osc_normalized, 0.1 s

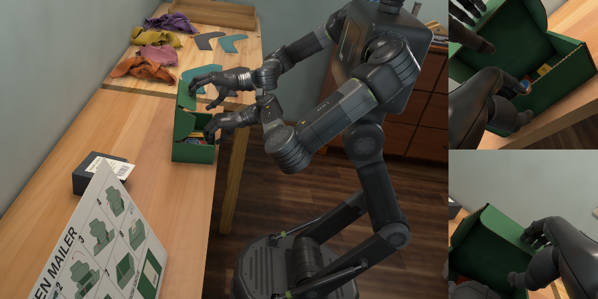R 485 -8 975, 60 7 -79, 79 9 61, 61, tips 15 11 125, 21 85 125, 3 88 124, -12 84 122, -28 85 109. L 424 8 845, 31 1 -95, -95 -2 -31, 13, tips 15 -33 124, 21 -61 125, 4 -61 125, -12 -61 122, -27 -64 109. Base. Camera 413 1236 1580, -2 -85 -53, -99 -6 13

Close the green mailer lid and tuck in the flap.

[0.020, 0.006, 0.093, -0.012, 0.116, 0.000, -0.14, 0.000, 0.000, 0.000, 0.000, 0.000, 0.000, 0.000, 0.000, 0.000, 0.000, 0.000, 0.000, 0.000, 0.000, 0.000, 0.002, -0.004, 0.077, 0.003, -0.015, 0.011, 0.73, 0.000, 0.000, 0.000, 0.000, 0.000, 0.000, 0.000, 0.000, 0.000, 0.000, 0.000, 0.000, 0.000, 0.000, 0.000, 0.000, 0.000, 0.000]
